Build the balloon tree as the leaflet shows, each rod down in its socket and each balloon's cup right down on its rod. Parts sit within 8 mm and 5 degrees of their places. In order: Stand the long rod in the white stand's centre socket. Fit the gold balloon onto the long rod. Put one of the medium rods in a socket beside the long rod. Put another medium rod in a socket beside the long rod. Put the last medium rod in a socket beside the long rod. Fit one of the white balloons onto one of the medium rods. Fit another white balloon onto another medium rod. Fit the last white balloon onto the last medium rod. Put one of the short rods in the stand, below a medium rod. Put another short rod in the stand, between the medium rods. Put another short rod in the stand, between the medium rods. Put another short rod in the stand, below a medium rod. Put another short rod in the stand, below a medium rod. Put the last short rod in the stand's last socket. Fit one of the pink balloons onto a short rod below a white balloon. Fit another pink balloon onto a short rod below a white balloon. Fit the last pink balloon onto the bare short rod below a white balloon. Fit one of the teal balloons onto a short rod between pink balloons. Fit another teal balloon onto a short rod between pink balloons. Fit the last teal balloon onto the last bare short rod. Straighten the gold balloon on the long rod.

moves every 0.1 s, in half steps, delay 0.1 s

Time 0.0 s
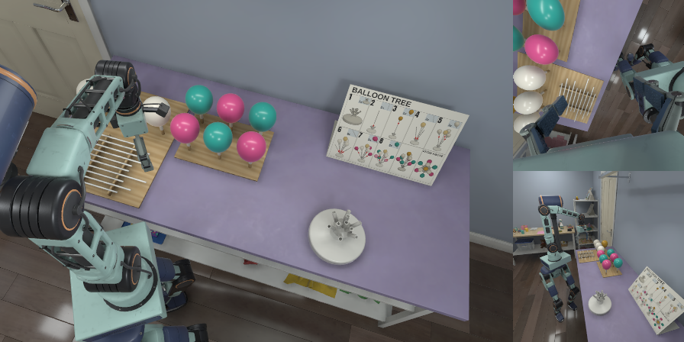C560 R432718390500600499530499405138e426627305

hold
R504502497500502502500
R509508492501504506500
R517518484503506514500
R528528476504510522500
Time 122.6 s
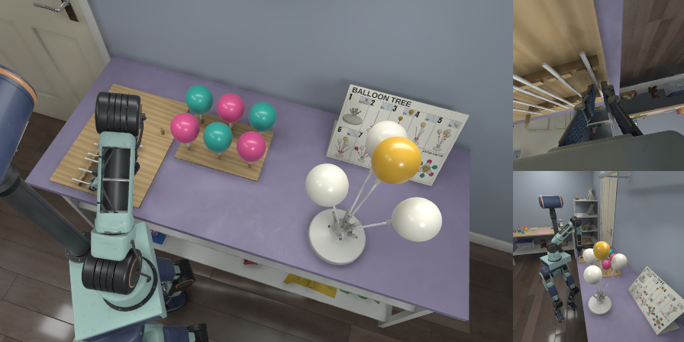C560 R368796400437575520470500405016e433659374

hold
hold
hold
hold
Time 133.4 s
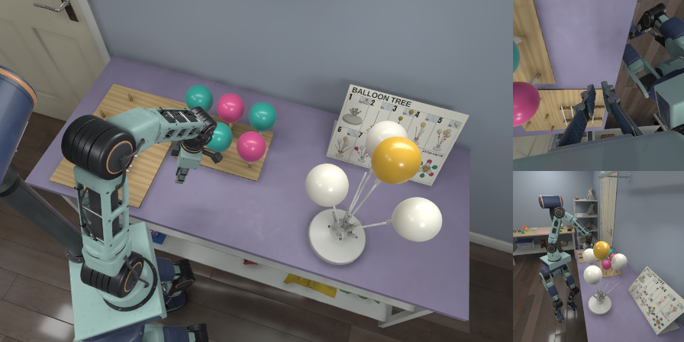C560 R448758391467594496502497400017e438633337

R396528522506512521500
R399530524506514519500
R401530525505514517500
R401532525505512517500
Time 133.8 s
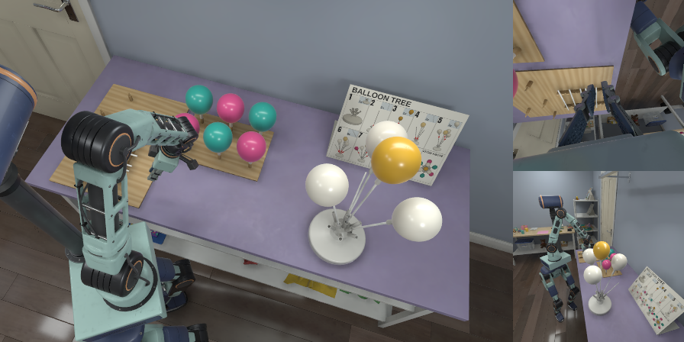C560 R425764395453588504493501400017e437634341

R399536528505512517500
R402536529503514516500
R401536527503514516500
R404536529503512514500
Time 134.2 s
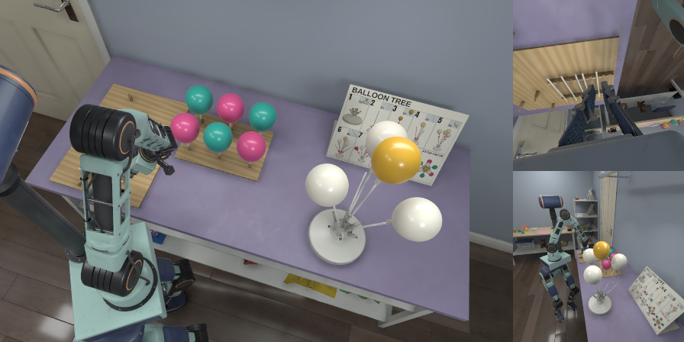C560 R403772401444582511483502401017e436638349

R404538531502512512500e492536554
R404538531502512510500e488538555
R419532526502510508500e491536549
R435526523502508508500e491532540
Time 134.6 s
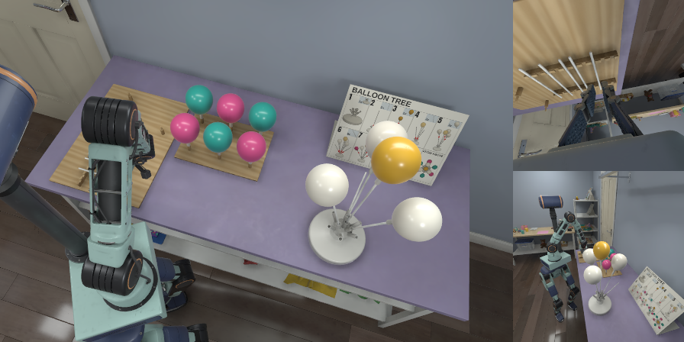C560 R382780407438577517475501403017e435646360

R454520517501506506500e493526528
R472514512e495516517
R489504504e500506508
R496500503
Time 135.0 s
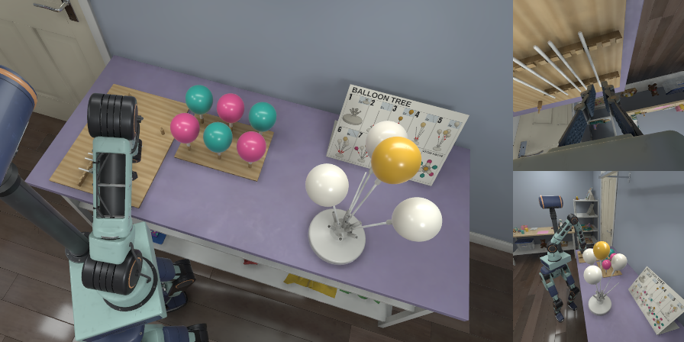C560 R372785411436575519471500404017e433651367

hold
hold
hold
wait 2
R500514500
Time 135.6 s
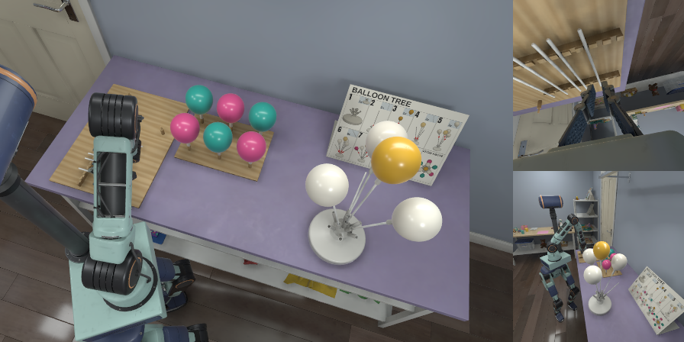C560 R371785411436574520471500404017e433651367

R500528500498502500500
R500538500
R500540500
R500536500
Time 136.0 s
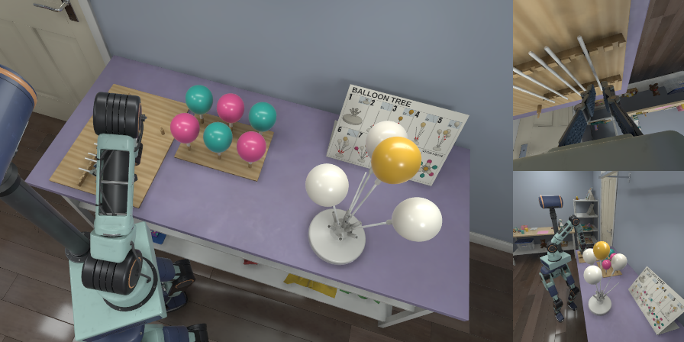C560 R371790411436574519470499405017e434655371

R500528500
R502516500
hold
R500500500
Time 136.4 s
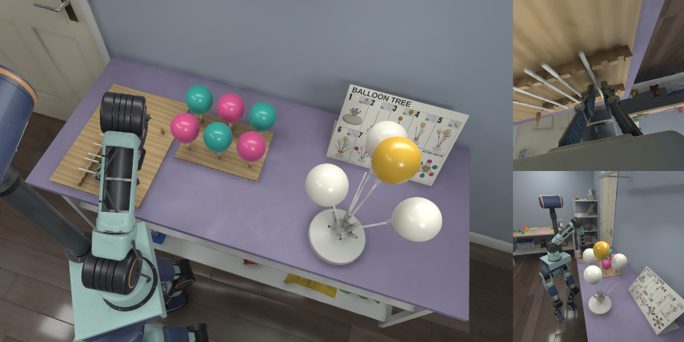C560 R371796411436574519470499405017e435660375

R498500500500500498483
hold
hold
hold
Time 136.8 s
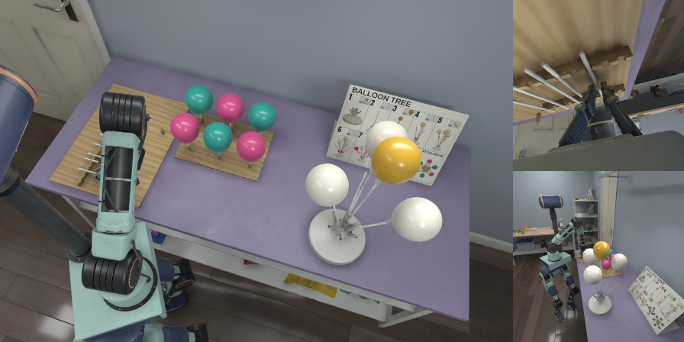C560 R371796411437575519470499405010e434660375

hold
hold
R500498500
R500486500
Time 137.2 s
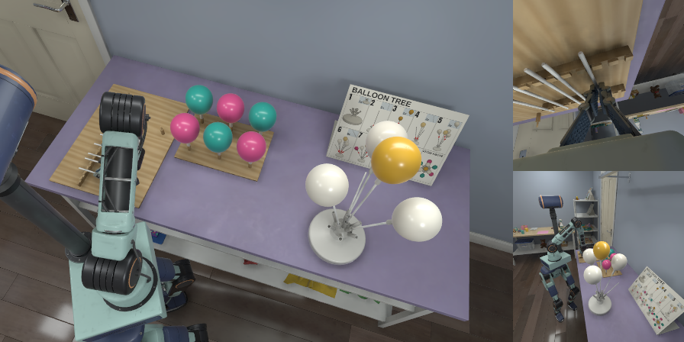C560 R371796411437575519470499405004e434660375

R502470498
R509448494
R520430490500498500500
R544422483498496500500
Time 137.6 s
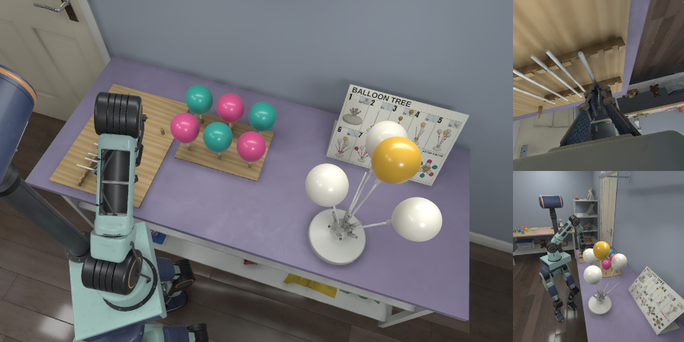C560 R372787410437575520470500405004e434655370

R563424476496496499500
R578432471494494499500
R585442465493494497500
R591450466491494496500
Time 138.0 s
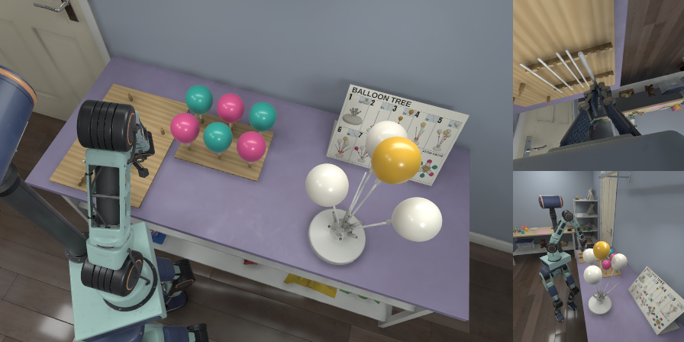C560 R387771405437576516473498404004e436641354

R595454465491492494500
R597460465490492492500
R601462464490492490500
R603466464489490488500
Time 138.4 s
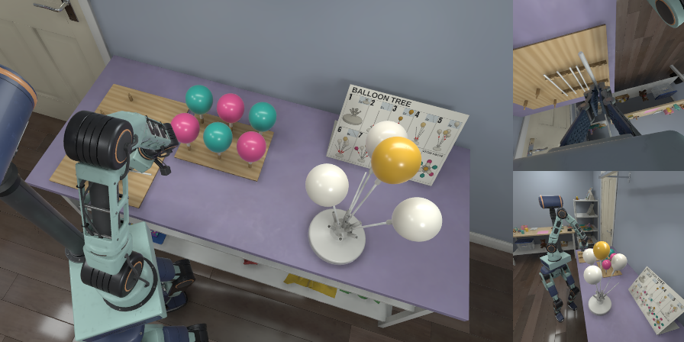C560 R407761397440580509477494403004e437635341

R603468466489490486500
R604470468489490484500
R604472468486490480500
R606474469485488476500
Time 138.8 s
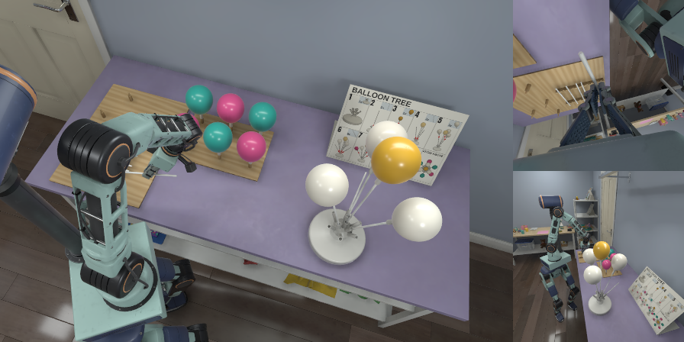C560 R429754390449586499482489402004e438632334

R608476471485486474500
R605478474484486470500
R605480476483486467500e493502507
R600482479483486467500
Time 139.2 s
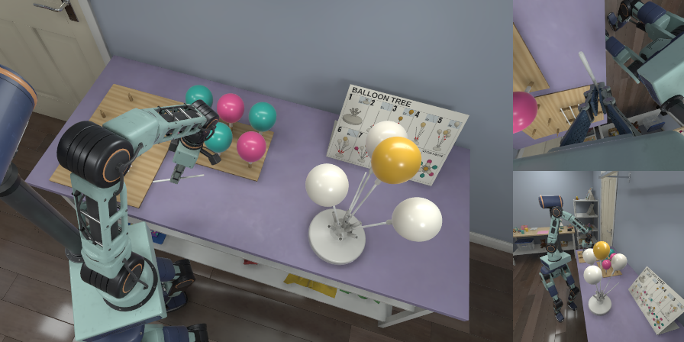C560 R452748383468593486489481402004e438631332

R594486480483486467500
R588488483485486464500
R587490485485486464500
R584492490487486464500
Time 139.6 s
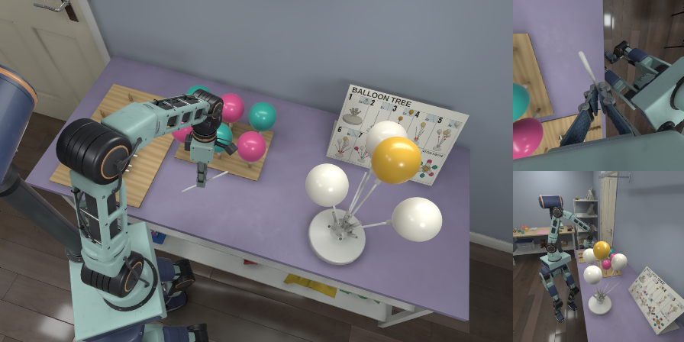C560 R472745379494596473493472404004e437632334

R582494490487486464500
R580494491487484464500
R580496493489484463500
R578498495489486465500
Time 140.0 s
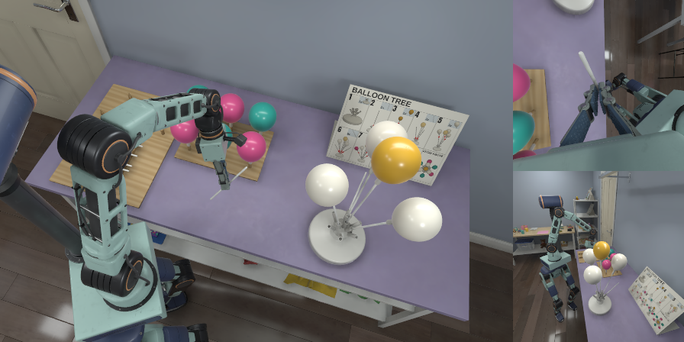C560 R490743377521591465495465407004e437633337

R580500495489486463500
R581502497489484463500
R583502496491484463500
R585504496493484463500
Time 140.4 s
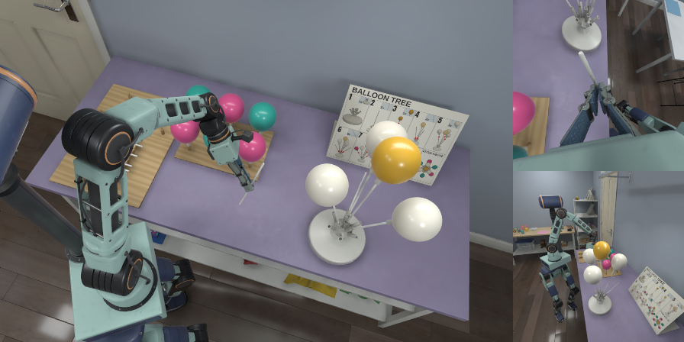C560 R508743375548579461494459409004e436635342

R586508500493484465500
R588510501491484465500
R593514505491484465500e496538564
R599518505493484463500e498548574
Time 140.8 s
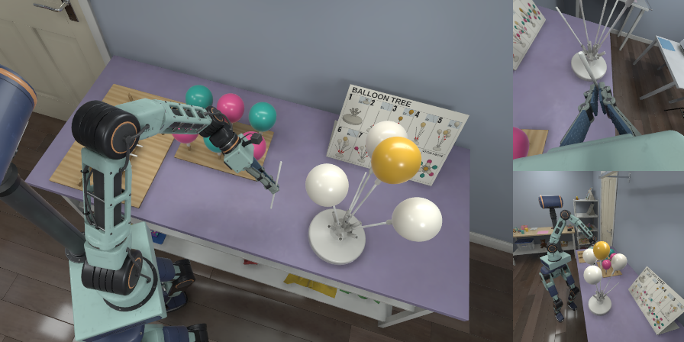C560 R526745375570562463493455411004e437639350

R602520509493482463500
R604524512493482465500
R605528514494484467500
R592526515495486473500
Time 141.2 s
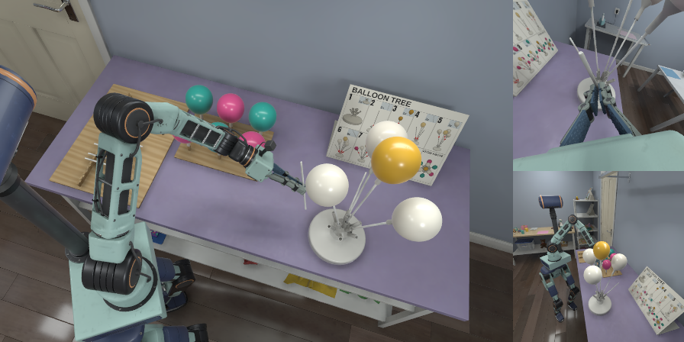C560 R549749377587539470491452413004e438652367

R576524512496488480500
R551518509497492486500
R530512506498496492500
R513506504499498496500
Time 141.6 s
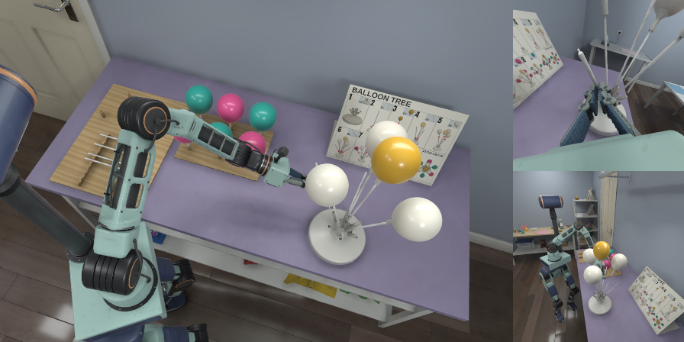C560 R563753379593526474490451413004e443667379

hold
hold
hold
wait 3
R505502495498500500500
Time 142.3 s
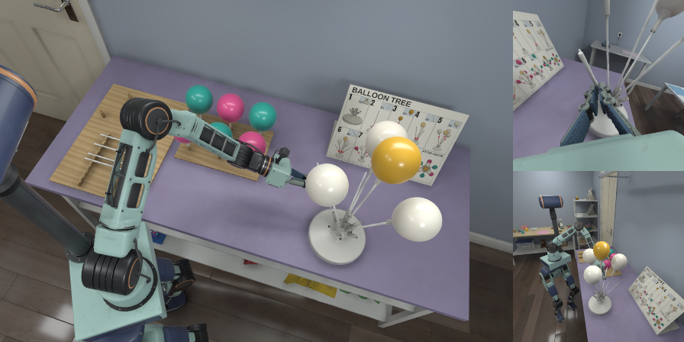C560 R564754379594525475490451413004e444669380

R509506492498498498500
R511510492
R508512490
R508512490498500500500
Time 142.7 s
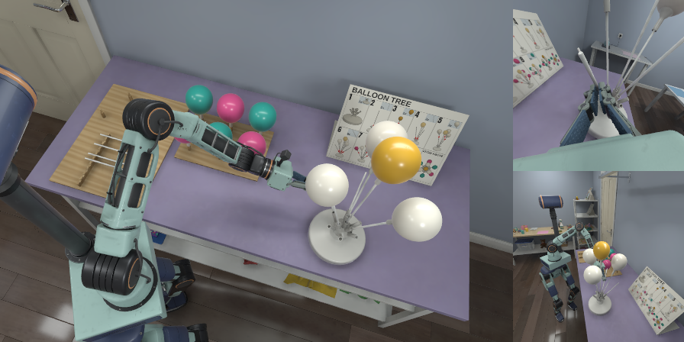C560 R566755378594524475490451414004e445671381

R506514491
R508518490
R510522486
R513524485
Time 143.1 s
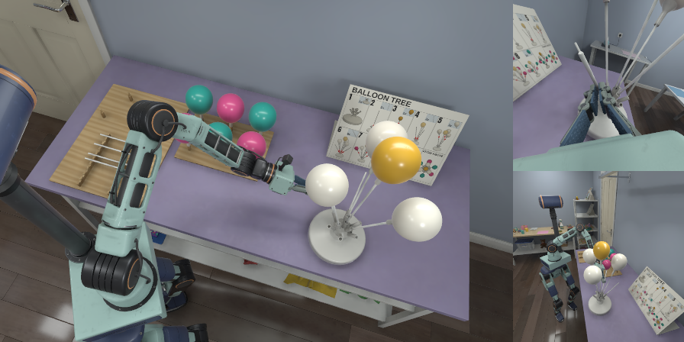C560 R568759375594524475490450414004e447673382

R511522486
R508518488
R506516491
hold
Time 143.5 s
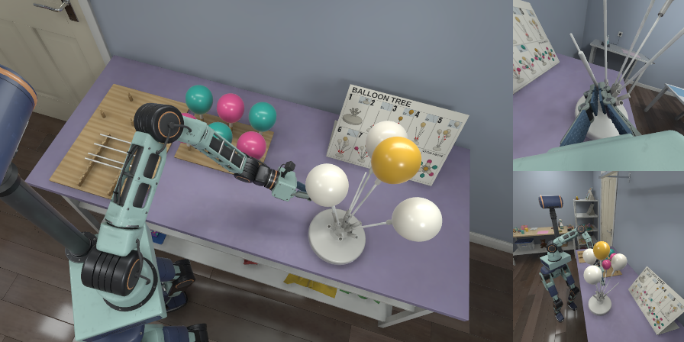C560 R570764372594524475490450414004e449677383

R502504498
hold
hold
R502504498500500502511
hold
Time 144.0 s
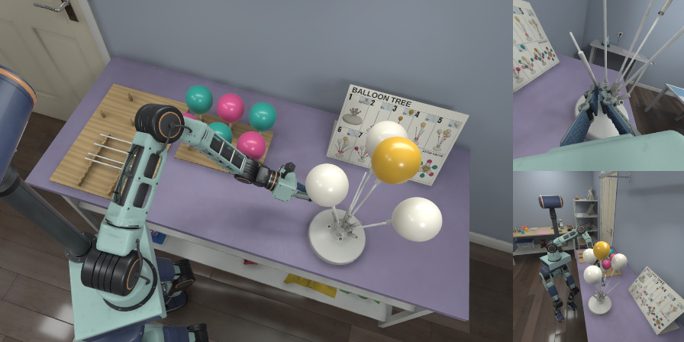C560 R570764372594524475490450414005e450678383

hold
hold
R493496503
R481494506
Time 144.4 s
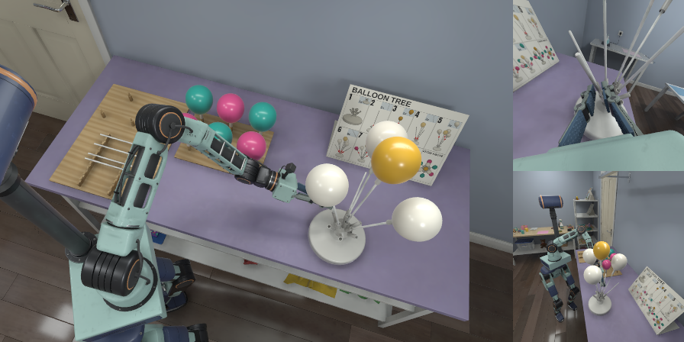C560 R570764372594524475490450414017e450678383

R467492508
R456488513
R438484516500502502500
R420480518501502504500
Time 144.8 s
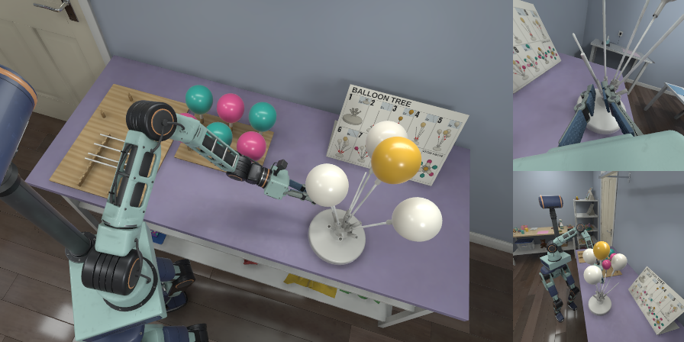C560 R562762374594525476491450414017e446675383

R406478518502504510500e445450478
R400478519505508515500e450436463
R396480518506510521500
R395480514505512527500
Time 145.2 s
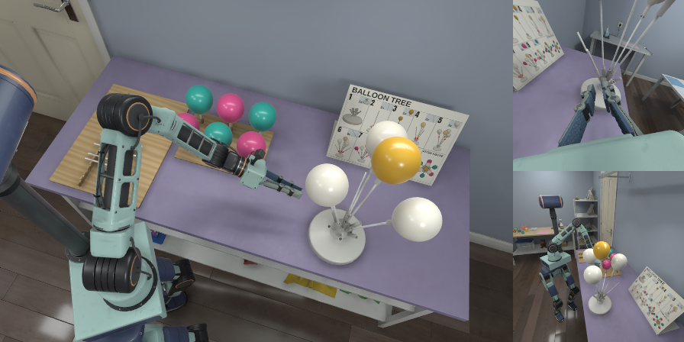C560 R541757379590534473492452413017e434663377

R395482514506514531500
R399486513509514535500
R403490513509514537500
R409490512509516535500
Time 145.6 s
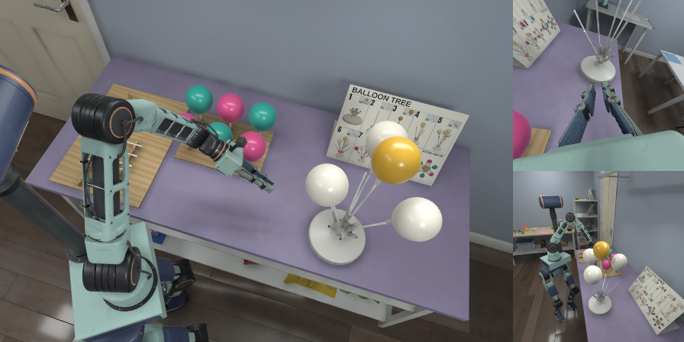C560 R519754382577555469496456410017e431647362

R409492514509516537497
R413496513509514537500
R415498512509514537500
R415500514509514537500
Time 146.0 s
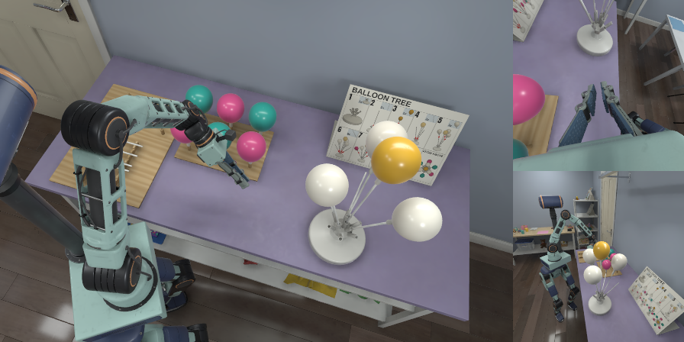C560 R499753384557575467497461408014e432639351

R417502514511512537500
R417504514511512537500
R415506514511514537497
R414508519511514537500
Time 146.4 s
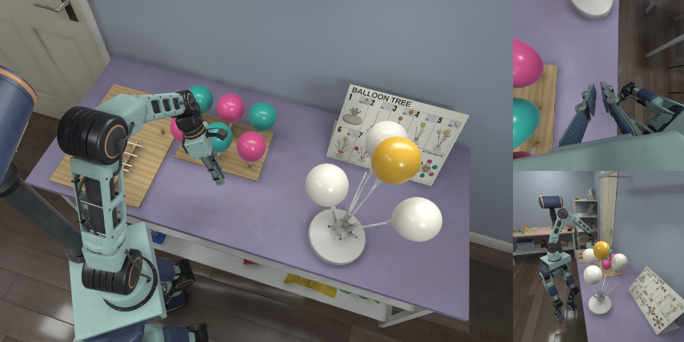C560 R480753387532590469498468405014e433636345

R412510519513512536500
R410512521513512536500
R410514521513512536500
R407518524513512536500
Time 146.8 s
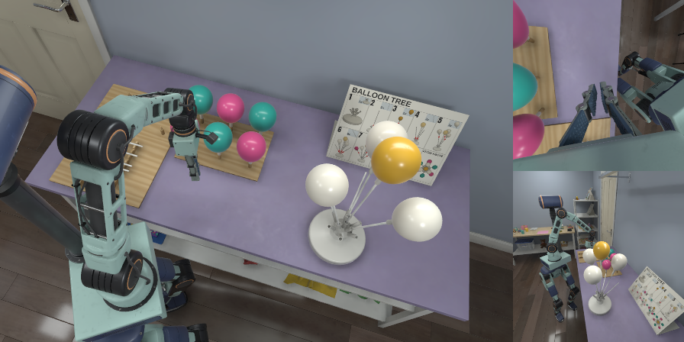C560 R461755391505597476497476403011e434635341

R403520527513514536500
R398522530515514536500
R398524532515514536500
R398526532515512534500
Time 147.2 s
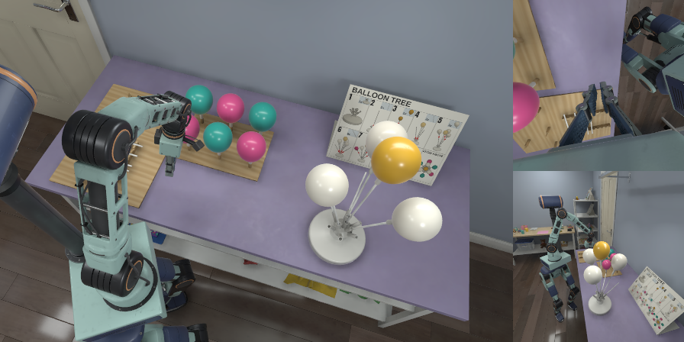C560 R440760397479597487493485401011e436635341

R397530536514512532500
R397532536514512530500
R401534537513514526500
R403534537511514524500
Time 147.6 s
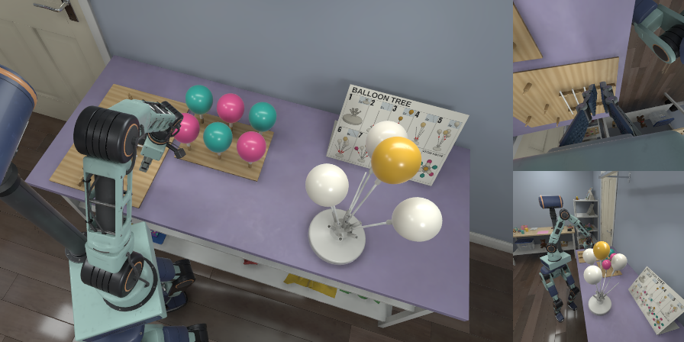C560 R417767405457590499487492401011e439637346

R404536539510512522500
R402538539512512522500
R402540539512512520500
R406540541510512518500
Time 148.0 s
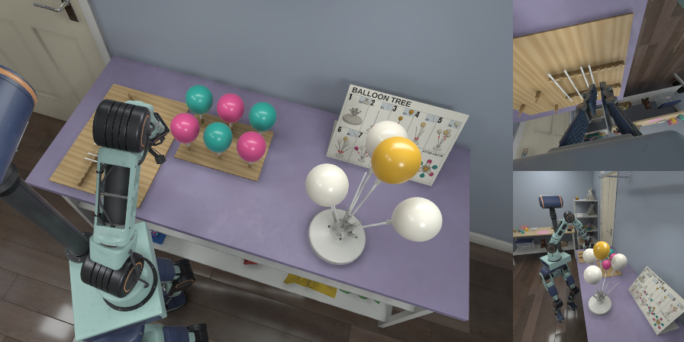C560 R395775413444582509479497402011e442643355

R416538539509512515500e520550553
R427534534506510511500e519548547
R446526525505508507500e521542537
R467518519505506505500e519532525
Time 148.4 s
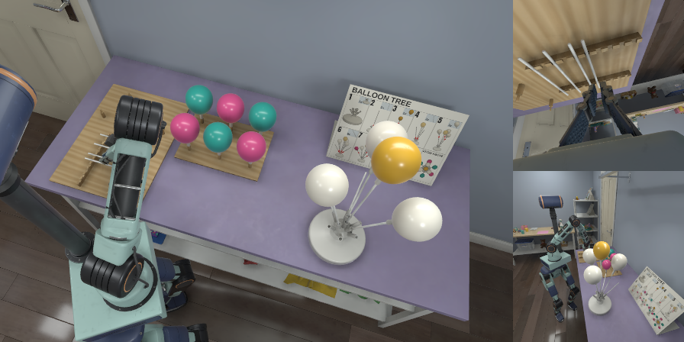C560 R378783420437576517473499404011e445654367

R482510512503504504500
hold
hold
hold
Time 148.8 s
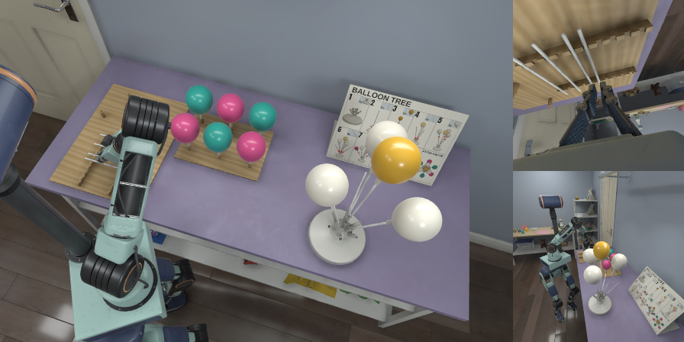C560 R374784422436575519471500404011e447658370

hold
hold
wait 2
R500516500
R500530500500502500500
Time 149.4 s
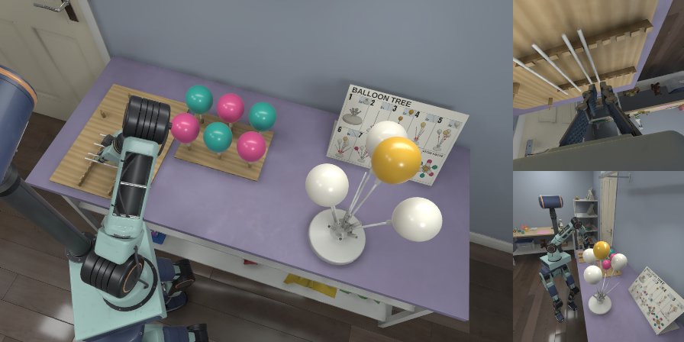C560 R374785422436574519471500404011e448658370

R500538502
R500538500
R498534500
R500528502
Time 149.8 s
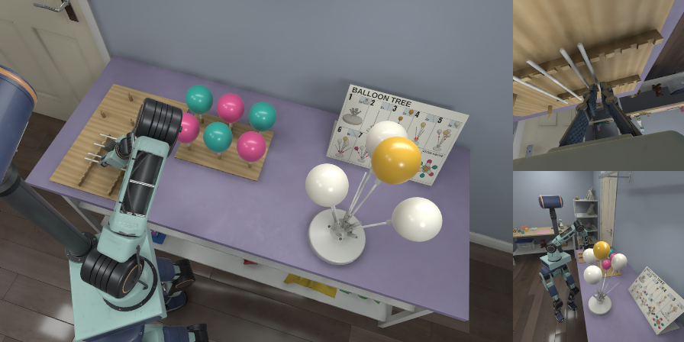C560 R374793422436574520470500405011e452665375

R502516500
R500506500
hold
R500500500
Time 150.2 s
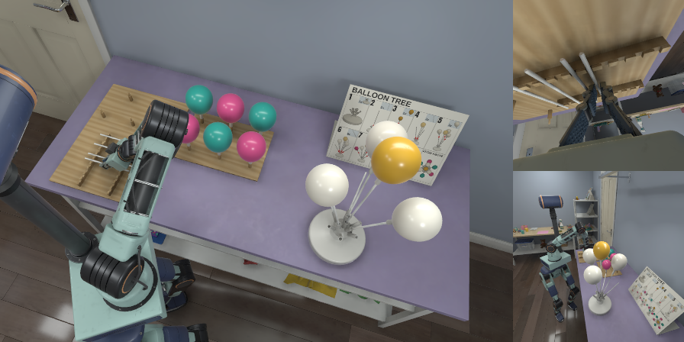C560 R374796422436574520470500405011e455670377

R500500500500500500489
hold
R500500500
hold
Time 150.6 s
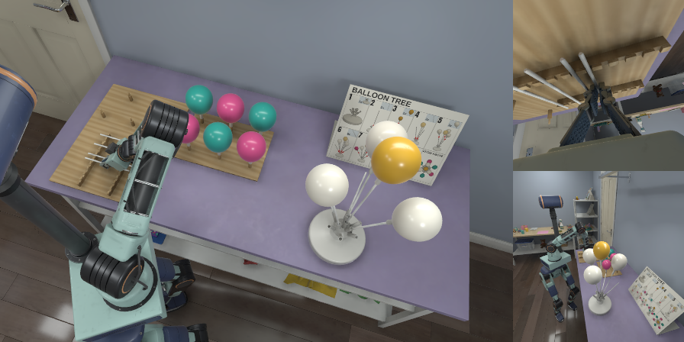C560 R374796422436574520470500405005e455670377

R500498500
R500486500
R504474497
R522466488502498498500
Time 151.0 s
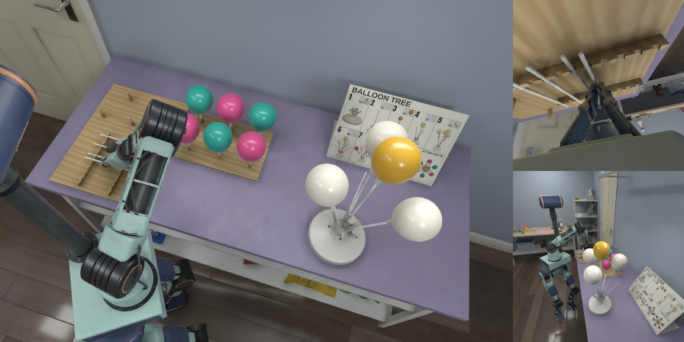C560 R374794422436574520470500405004e454669376

R546462477504496497500
R571468466504496497500
R587478457504494497500
R594484451506494497500
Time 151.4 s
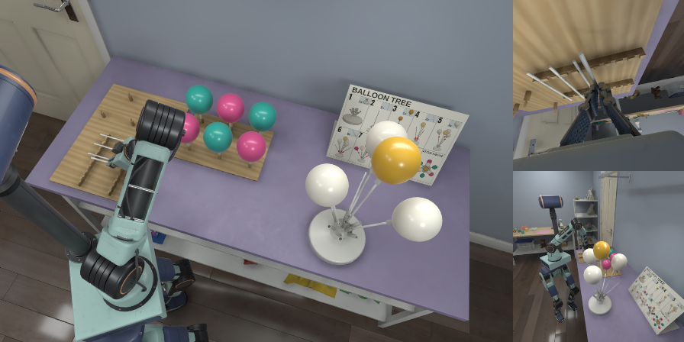C560 R386787416438575521472503404004e456659368

R592488452505494495500
R592490452505494495500
R592490450505494495500
R594492447505494493500
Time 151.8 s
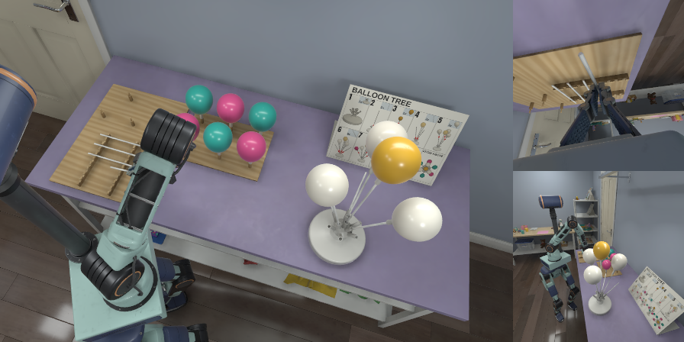C560 R407783405439576522476509403004e463652356

R591492446505494493500
R589494446505496493500
R589494444507496493500
R591494444507496493500
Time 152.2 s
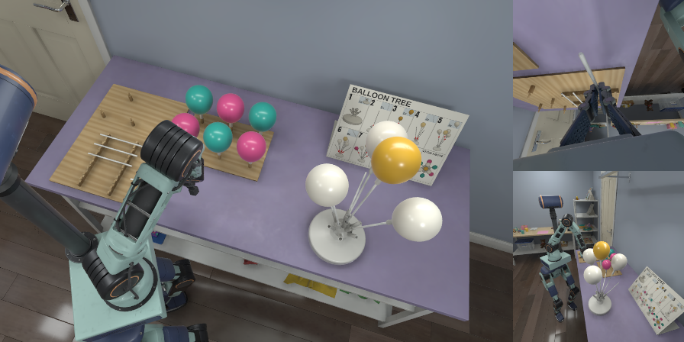C560 R427781394442578524479515403004e466646344

R589494442507496493500
R586494441506496491500
R586492437506496489500
R583492433506496489500
